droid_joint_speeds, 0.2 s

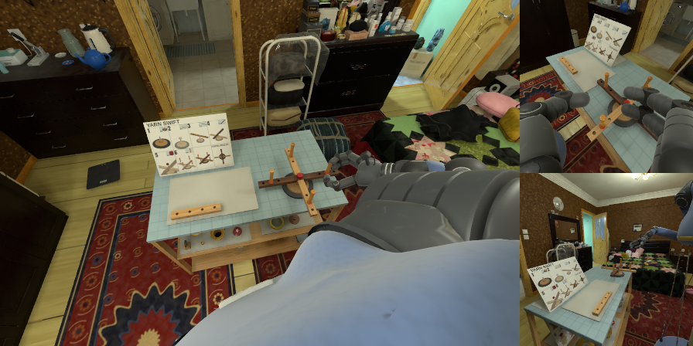R joints -49 24 62 136 -65 5 139, 360 -528 333, 78 35 -52, 41 -91 0, 50, tips 0 -37 160, 15 35 162, -15 35 162. Torso joints 872. Base. Head -34 52. Camera 110 -50 940, 50 -34 -79, -56 -83 0

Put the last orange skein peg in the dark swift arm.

done
